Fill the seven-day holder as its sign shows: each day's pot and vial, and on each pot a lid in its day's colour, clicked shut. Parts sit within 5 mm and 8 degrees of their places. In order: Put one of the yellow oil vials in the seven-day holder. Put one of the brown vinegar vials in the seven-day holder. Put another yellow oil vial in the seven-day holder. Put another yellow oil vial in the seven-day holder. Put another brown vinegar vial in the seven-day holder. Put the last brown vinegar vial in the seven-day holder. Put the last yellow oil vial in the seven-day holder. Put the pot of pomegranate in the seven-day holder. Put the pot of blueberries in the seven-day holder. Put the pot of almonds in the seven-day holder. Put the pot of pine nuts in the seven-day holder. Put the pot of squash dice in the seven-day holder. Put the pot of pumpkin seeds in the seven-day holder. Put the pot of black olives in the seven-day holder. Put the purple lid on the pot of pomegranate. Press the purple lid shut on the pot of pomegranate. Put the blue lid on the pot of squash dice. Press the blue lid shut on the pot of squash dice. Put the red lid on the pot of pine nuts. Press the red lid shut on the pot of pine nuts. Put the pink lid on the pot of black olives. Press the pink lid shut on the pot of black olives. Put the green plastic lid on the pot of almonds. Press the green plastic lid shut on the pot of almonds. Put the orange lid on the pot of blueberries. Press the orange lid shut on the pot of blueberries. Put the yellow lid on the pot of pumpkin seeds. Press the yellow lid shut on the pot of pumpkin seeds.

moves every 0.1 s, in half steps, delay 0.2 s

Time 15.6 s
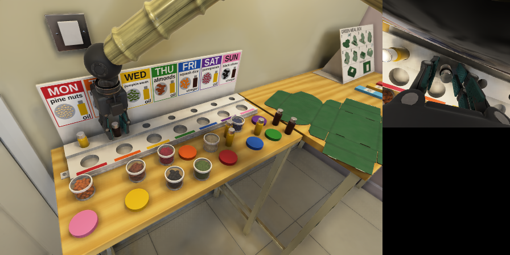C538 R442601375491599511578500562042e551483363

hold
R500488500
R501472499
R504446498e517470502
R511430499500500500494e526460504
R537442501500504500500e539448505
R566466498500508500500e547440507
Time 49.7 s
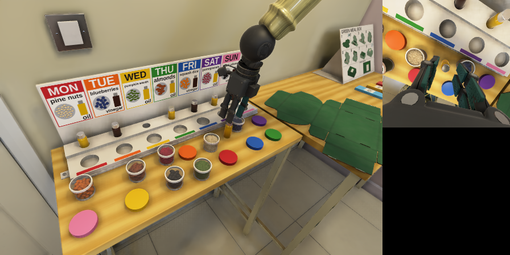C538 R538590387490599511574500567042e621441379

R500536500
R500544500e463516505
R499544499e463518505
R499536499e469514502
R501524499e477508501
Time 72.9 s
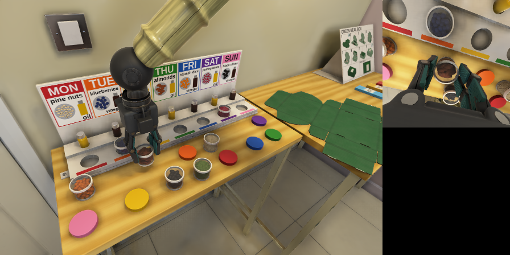C538 R472597351500600501584500554050e564463365

R556490593e564496549
R556492593e561500546
R550498585e555502541
R542504573
R528512547
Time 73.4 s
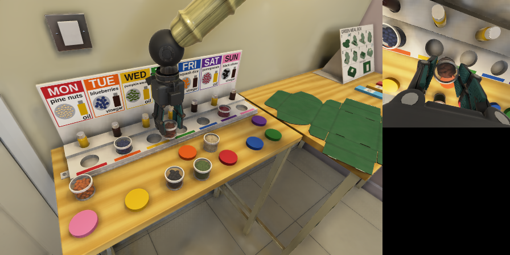C538 R487594377500600500584500554050e582462379

R514516523
R506512508
hold
hold
R499498499
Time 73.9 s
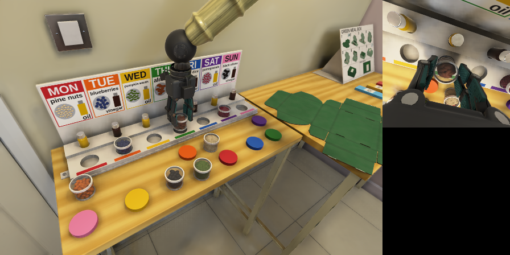C538 R494597389500600501584499554049e588464385

hold
hold
hold
R499500499
hold
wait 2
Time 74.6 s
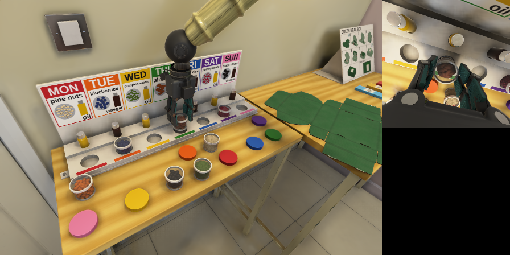C538 R494597389500600501584499554049e588464385

R501508499
R501518499501500501500
R501524499
R500524500
R500518500
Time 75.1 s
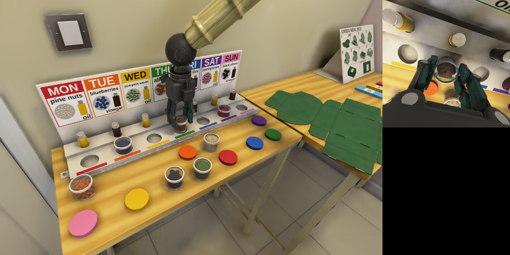C538 R494600389500600501584500554049e586465385

R500512500500500500518e500512508
Re503508508
hold
hold
hold
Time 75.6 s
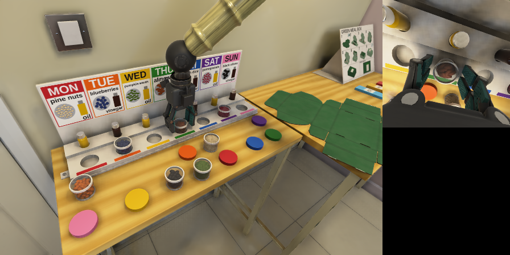C538 R494603389500600501584500554068e586467386

hold
hold
hold
R499490499
R501480499
R512466492
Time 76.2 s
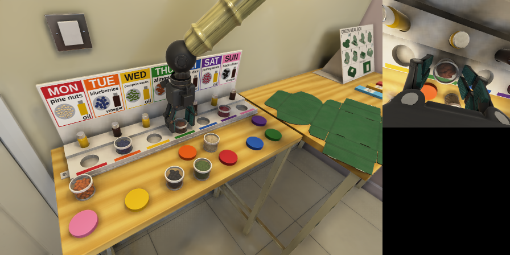C538 R494603389500600501584500554068e586467386

R526458483
R548464468
R567476455e548454489
R577488451
R577496451
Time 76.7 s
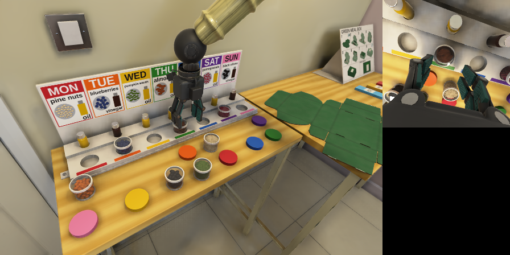C538 R502595384499600501584500554068e592459383

R566506457e529470489
R553514465
R534516480
R516516491
R504510496
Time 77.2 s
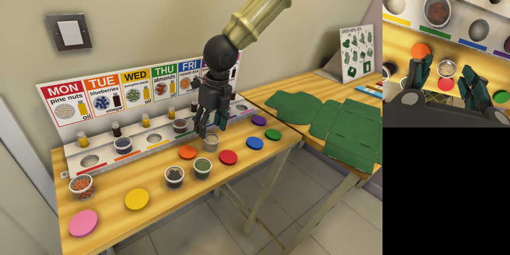C538 R520595373499600501584500554068e601449380

hold
hold
hold
R500510500
R500520500
R499528499
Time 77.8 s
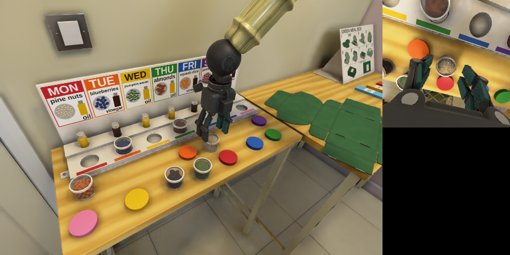C538 R521597372500600501584500554068e600450379

R499530499
R500524500
R500516500500500500480
R501508499e499510510
R501504499e503506508
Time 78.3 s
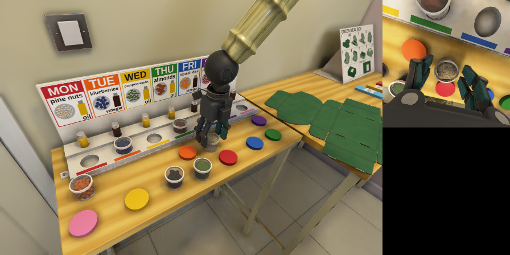C538 R521604372500600501584500554068e595452379

Re500502503
R500502500
hold
R500502500500500500496
hold
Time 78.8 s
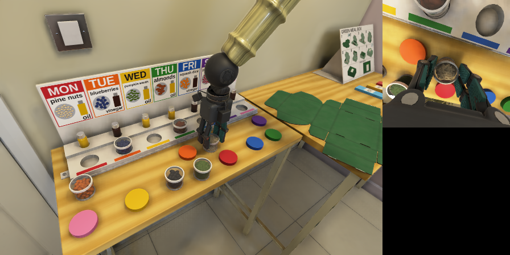C538 R521605372500600501584500554050e595453381

hold
R497492500
R491480498
R471464493
R448456486
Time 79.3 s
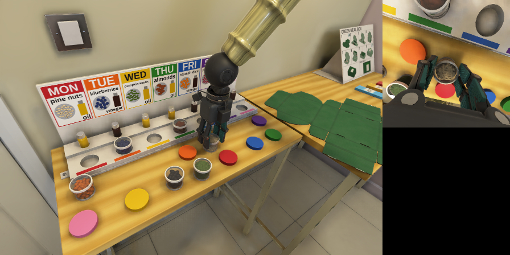C538 R520604372500600501584500554050e596453380

R424462480
R408474477e454516486
R401482476e445524486
R399484474e441524479
R401484473e438526476
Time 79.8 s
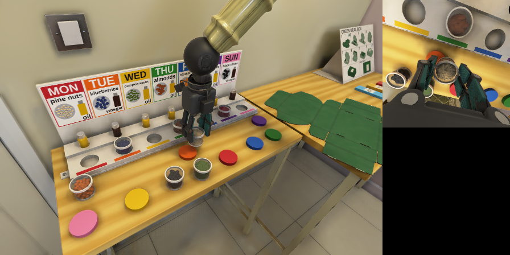C538 R505595368500600501584499554050e590453377

R399484471
R399486474
R401488476
R399486474e440538473
R399486474e440542473
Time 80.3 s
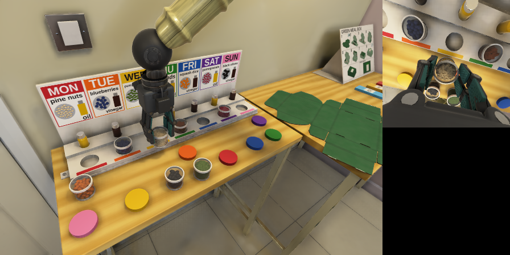C538 R474591360501600501584499554050e569462368

R399490474e437544468
R399494474
R401504473
R404512475
R417526479
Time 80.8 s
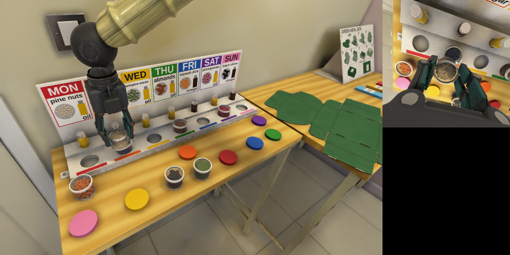C538 R449588353501600501584499554050e554473361

R437536484e455564476
R465536491e474546490
R487526499e489524498
R499512501e497508500
hold
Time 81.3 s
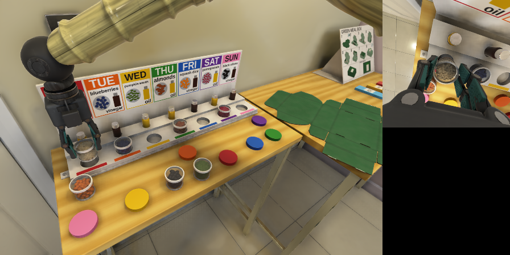C538 R429596348500600501584499554050e540490352

hold
R500500500
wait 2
R503500500
hold
R501498501
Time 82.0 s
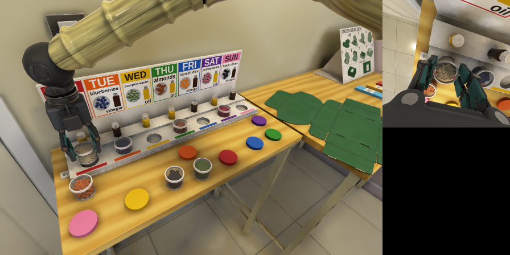C538 R429597348500600501584500554050e539490352

hold
hold
hold
R501510499
R501520499
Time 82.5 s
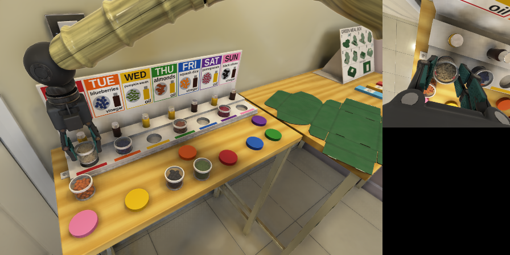C538 R430597348500600501584500554050e540490352

R499526499
R499524499
R500520500
R501512501500500500518
hold
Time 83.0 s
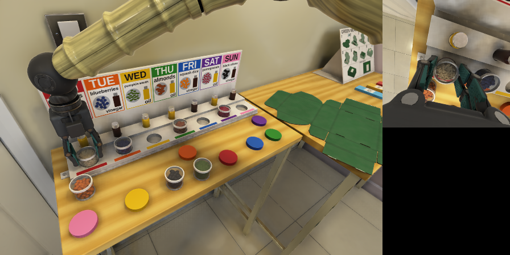C538 R430602348500600501584500554050e539493352

hold
R500500500
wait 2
R501490499
R501478496
R503464484
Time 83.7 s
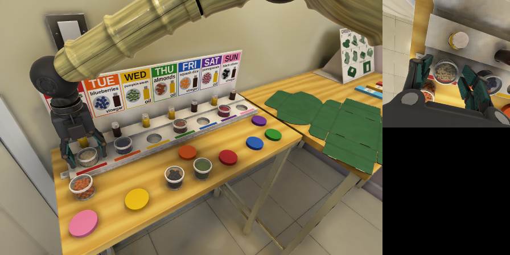C538 R430603348500600501584500554068e538493352

R508458464
R514464437
R518478417e503462476
R517494418
R513508434
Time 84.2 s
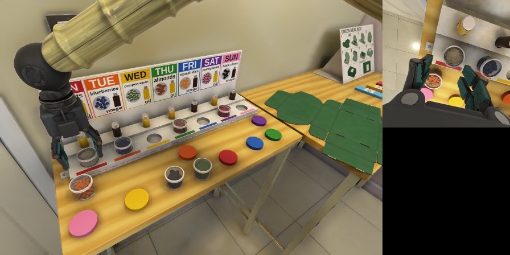C538 R433594335500600501584500554068e540483347

R508516459
R503518481
R501512496
hold
hold
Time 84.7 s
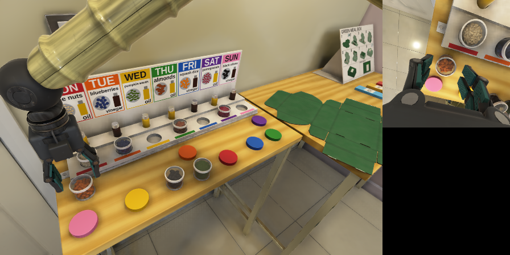C538 R435597325500600501584500554068e539481343

hold
R500510500
R500520500
R499528499
R499530499
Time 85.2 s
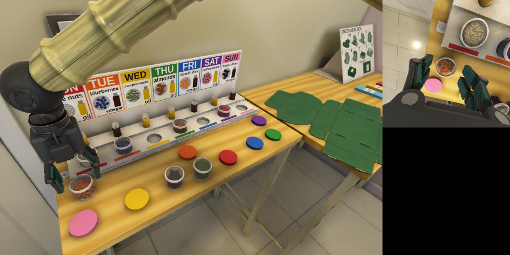C538 R435599325500600501584500554068e538482343

R501524499
R503516500499500501479
R501508501
R500504500500500500500
hold
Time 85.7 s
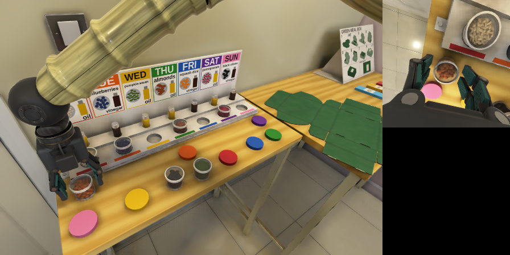C538 R435605325499600500584500554068e537486343

hold
hold
R501500501
hold
hold
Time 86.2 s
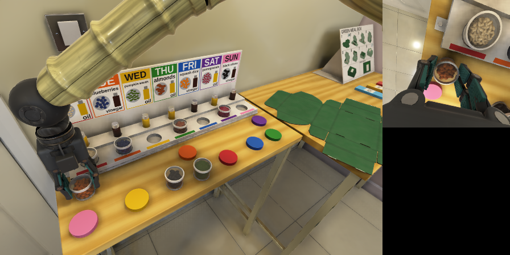C538 R435605325500600500584500554050e537486343

R501488501500500500496
R504472504e510486509
R518452516e524468519
R533440529e537452528
R552442550e552444541
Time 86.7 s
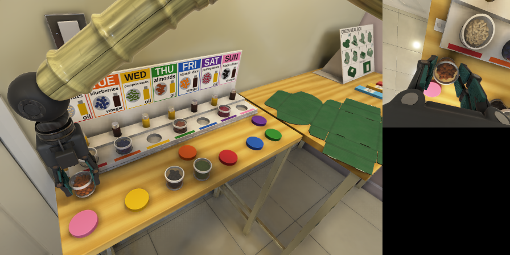C538 R435601326500600501584500554050e538484344

R569456564e562444550
R576470574e565452556
R579478576e567458554
R581486575e567466554
R581492575e567470552
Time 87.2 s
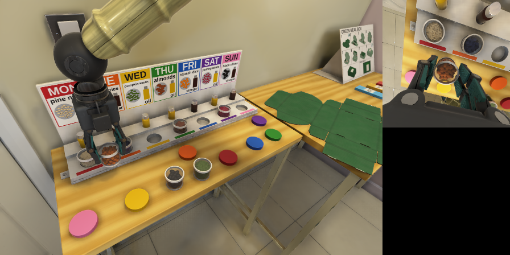C538 R452589342499600500584501554050e552470355

R581496575e565476550
R581498575e568480550
R581500578e569482549
R581500575e569484546
R581500575e572486543
